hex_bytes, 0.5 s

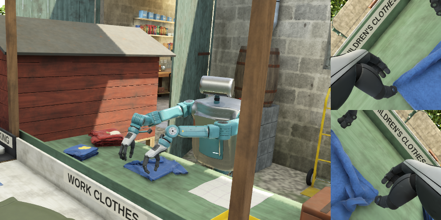R -171 658 1790, 0 100 0, -56 1 -83, 34, tips 15 23 124, 21 71 125, 4 71 125. L -30 657 1623, 1 100 0, 81 -1 58, 34, tips 15 -22 124, 21 -71 125, 4 -71 125. Base. Camera 718, 1 20 98, 100 -6 0

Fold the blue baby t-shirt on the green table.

84683396D85C8049649677FE7E480080081280080081A80181A81C97579580380095D7FE8128008017E28018007E6800800800800
